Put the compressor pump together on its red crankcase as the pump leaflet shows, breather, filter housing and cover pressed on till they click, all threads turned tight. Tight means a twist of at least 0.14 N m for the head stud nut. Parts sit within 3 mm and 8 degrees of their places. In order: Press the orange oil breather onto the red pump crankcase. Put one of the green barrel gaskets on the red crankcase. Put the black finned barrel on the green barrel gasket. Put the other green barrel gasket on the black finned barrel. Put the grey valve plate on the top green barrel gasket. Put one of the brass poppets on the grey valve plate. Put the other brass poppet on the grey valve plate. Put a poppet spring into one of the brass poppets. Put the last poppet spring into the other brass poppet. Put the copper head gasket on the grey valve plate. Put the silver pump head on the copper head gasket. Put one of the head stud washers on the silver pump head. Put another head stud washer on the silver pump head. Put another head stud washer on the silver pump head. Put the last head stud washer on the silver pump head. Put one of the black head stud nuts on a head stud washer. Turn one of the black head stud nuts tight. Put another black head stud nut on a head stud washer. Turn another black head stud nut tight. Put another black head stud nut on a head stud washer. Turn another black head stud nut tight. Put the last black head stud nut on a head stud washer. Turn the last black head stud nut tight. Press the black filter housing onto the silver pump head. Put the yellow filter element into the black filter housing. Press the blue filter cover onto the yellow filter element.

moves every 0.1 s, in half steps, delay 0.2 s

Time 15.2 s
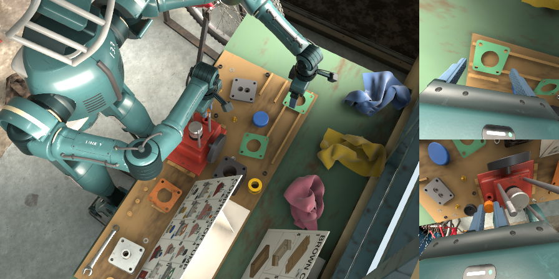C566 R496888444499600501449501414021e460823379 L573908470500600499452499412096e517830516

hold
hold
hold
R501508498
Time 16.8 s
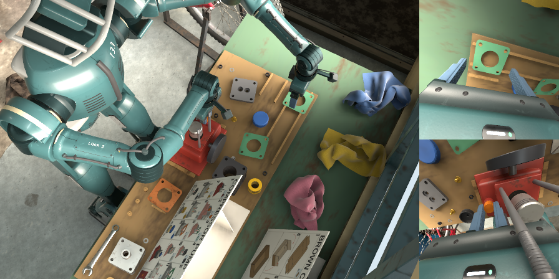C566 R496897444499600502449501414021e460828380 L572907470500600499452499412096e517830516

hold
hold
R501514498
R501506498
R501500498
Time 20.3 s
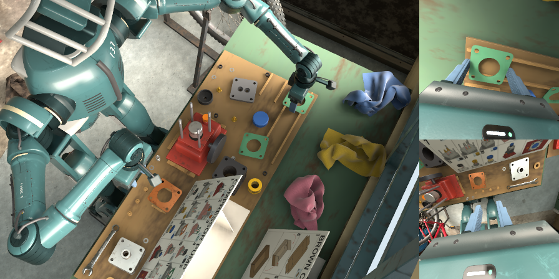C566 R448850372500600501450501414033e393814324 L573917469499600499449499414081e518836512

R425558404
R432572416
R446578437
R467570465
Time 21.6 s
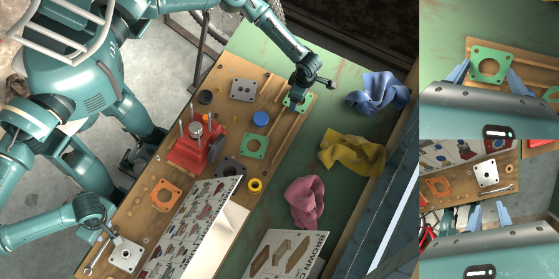C566 R428872347499600501449500414033e357827328 L573914469499600499449499414081e518834513

R500500500501500498500 L447388475500526500500e490436539
L433388467500540500500
L421398463501554502500
L413404457501564502500
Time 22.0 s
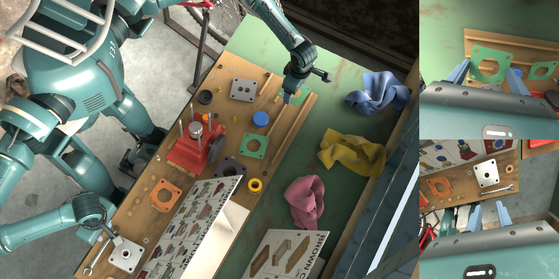C566 R428872348500600501449501414033e356827328 L563892464500600499435499424081e516822521

L404412452499570502500
L398422450500574500500e494464500
L393430446500576500500e496466493
L388438441499578502500e499468483
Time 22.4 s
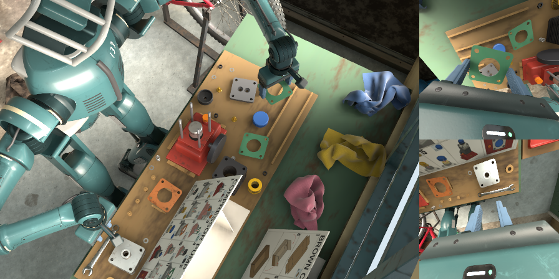C566 R428872347500600501449501414033e356827328 L544873455500600499407500462081e514814524

L385448440499576502500e501468469
L383458439500574500500
L379468438500568500500
L376476435499560502500
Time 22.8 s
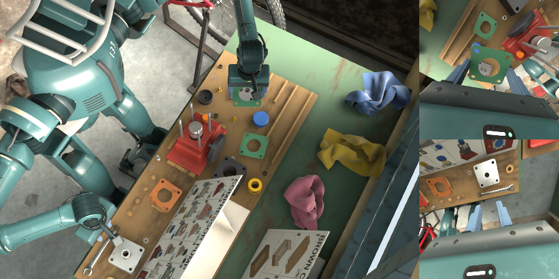C566 R428872348500600501449501414033e356827328 L520862444501600499401501515081e514807519

L380488436499548502500e504476424
L385502438499532502500e501478416
L405512450499518502500e498486424
L431518464
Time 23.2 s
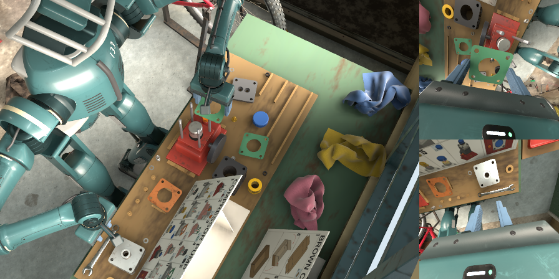C566 R428872347500600501449501414033e356827328 L496860431500600499412501548081e515803504

L464516481
L486510491
hold
hold
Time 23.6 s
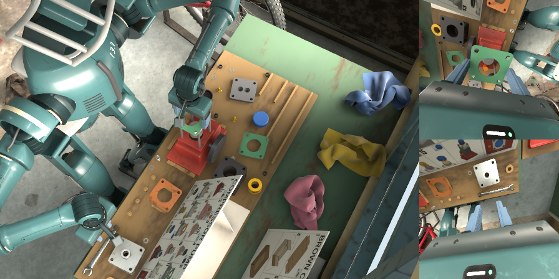C566 R428872347500600501449501414033e356827328 L486863426500600499414500551081e514802496

hold
L508506515
L515510527
L513516527
L508520515
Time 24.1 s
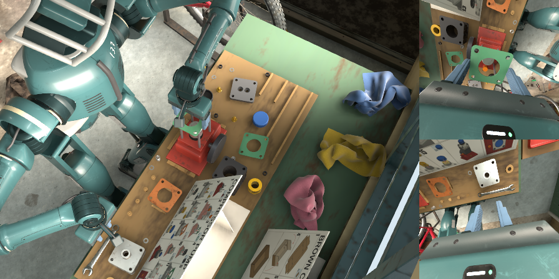C566 R428872347500600501449501414033e356827328 L487863428500600499414500551081e515803499

L503520505
L501518502
L499512502
L500504500
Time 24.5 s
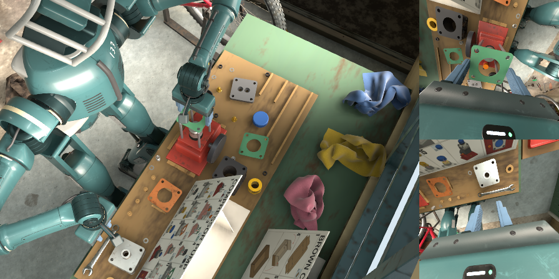C566 R428872347500600501449501414033e356827328 L489867431500600499414500551081e516806501

hold
hold
hold
L500520500500502500500
L500540500
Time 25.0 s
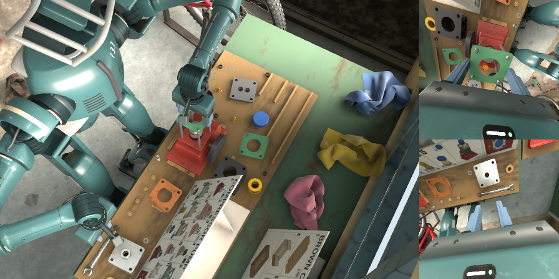C566 R428872347500600501449501414033e356827328 L489868431500600499414500551081e516806501

L500554500e505520491
L500554500
L500554500
L500556500
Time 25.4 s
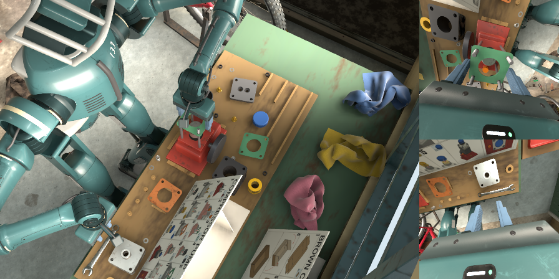C566 R428872347500600501449501414033e356827328 L489876431500600499414500552081e517810499

L500554500
L499554502
L500552500
L500550500e503520490
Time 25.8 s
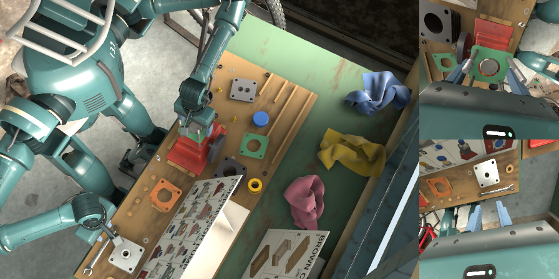C566 R428872347500600501449501414033e356827328 L489888431500600499414500552081e518816498

L502540501
R500500500 L500528500
L499514502
hold
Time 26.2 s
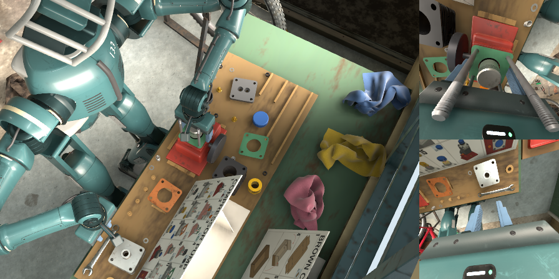C566 R428872347500600501449501414033e356827328 L489897431499600499414500551081e518820496

hold
L500502500500500500510
L502502501500500500509
hold
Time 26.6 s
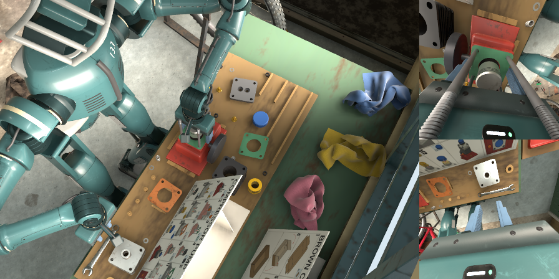C566 R428872347500600501449501414033e356827328 L489898431499600499414500551081e518820496

L500500500
L500486500
L500462500
L500442500
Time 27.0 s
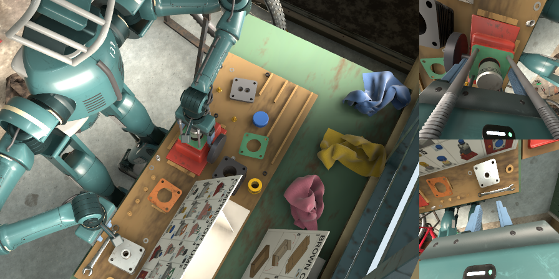C566 R428872347500600501449501414033e356827328 L489898431499600499414500551090e518820496

L500434500
L500424500500500500503
L500408500e488448511
L501390496
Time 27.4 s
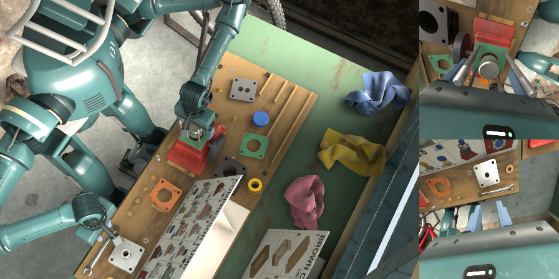C566 R428872347500600501449501414033e356827328 L489886431500600499414500551090e518814499

L505376489
L515384477
L528406463
L542446450
